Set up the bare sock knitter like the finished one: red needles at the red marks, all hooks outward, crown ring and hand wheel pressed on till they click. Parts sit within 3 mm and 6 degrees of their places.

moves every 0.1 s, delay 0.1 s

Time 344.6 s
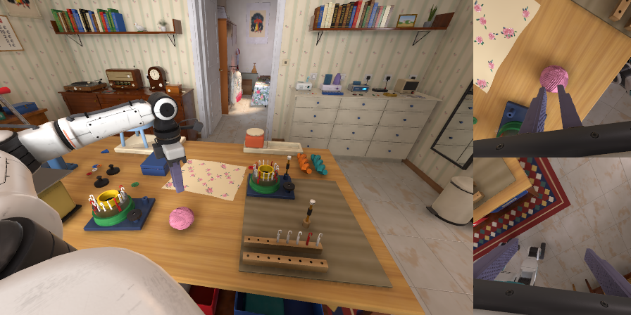C531 R609549247500600500570500428128e608505176 L457601368499600501549501413022e397542321 E546532

L559501480499516499500
L559501481500515499500e534490526
L559502481500515499500e539488525
L559503480500515499500e543487524
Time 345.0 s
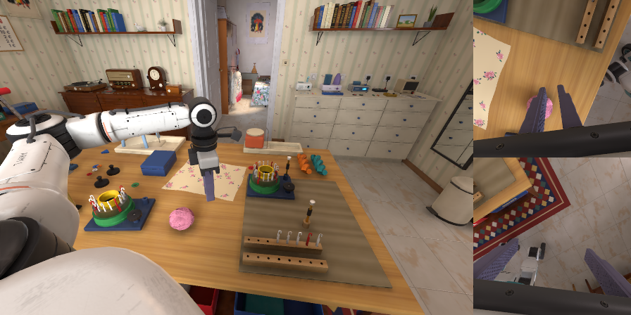C531 R609550248500600500570500428128e608506176 L483602360500600500527500404022e411540333 E546532

L559504481500515499500e547490522
L559505481500515500500
L558508481499515499500
L557512481500513499500
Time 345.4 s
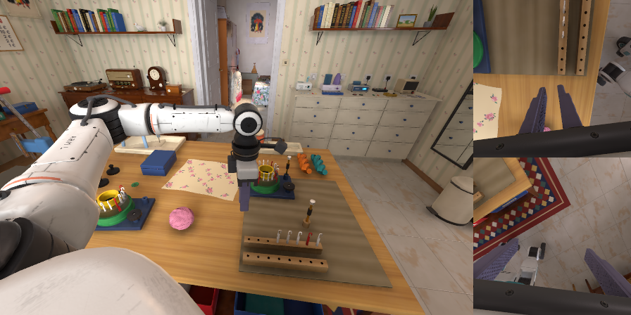C531 R609549247500600500570500428128e608505176 L509604351499600500504500400022e432534343 E546532

L555516482500511499500
L547520485500507499500e546502503
L535523489500503499500e534506501
L520521494e521509500
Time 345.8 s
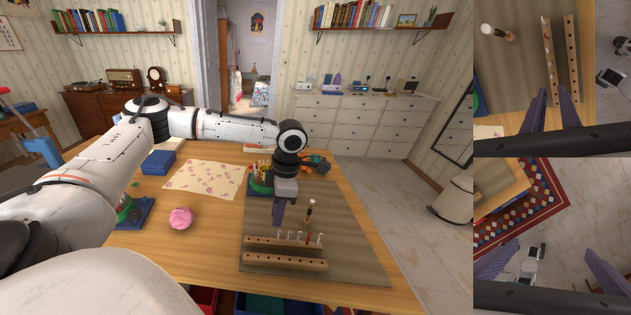C531 R609549247500600500570500428128e607505176 L531611344499600500490500401022e455534346 E546532

L509517498e508507500
L502509500e500504500
L501502500
hold
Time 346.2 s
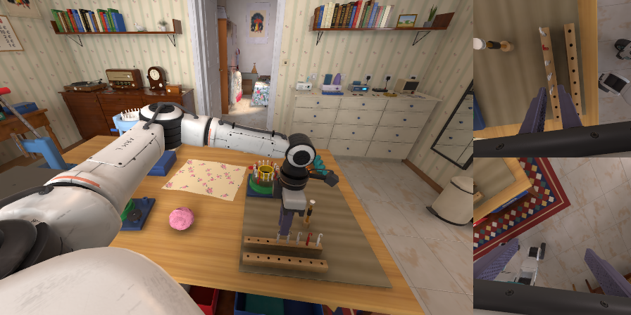C531 R609549247500600500570500428128e608505176 L535617343500600500490500401022e461537346 E546532

hold
hold
L500502500
L500511500
L500522499
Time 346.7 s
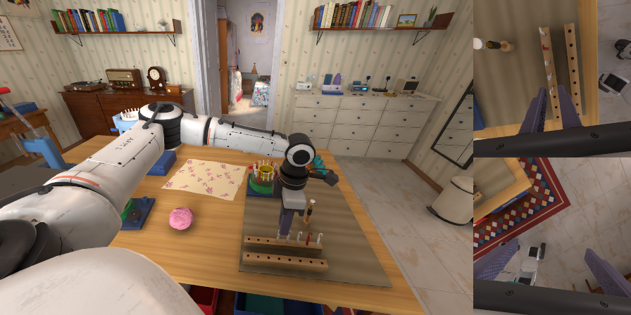C531 R609549247500600500570500428128e608505176 L535617343500600500490500401022e461537346 E546532

L500525499
L500522500
L500513500
hold
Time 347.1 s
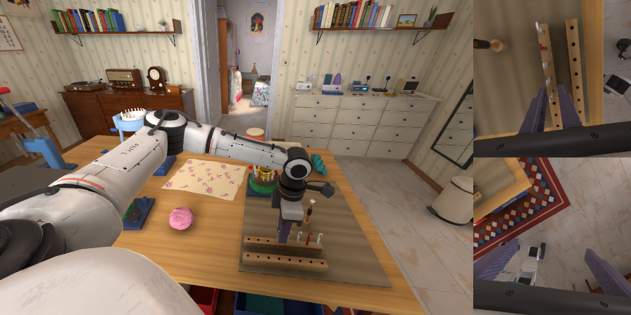C531 R609549247500600500570500428128e608505176 L535627343500600500490500401022e462542346 E546532

hold
L500500501500500500478
hold
L500500500
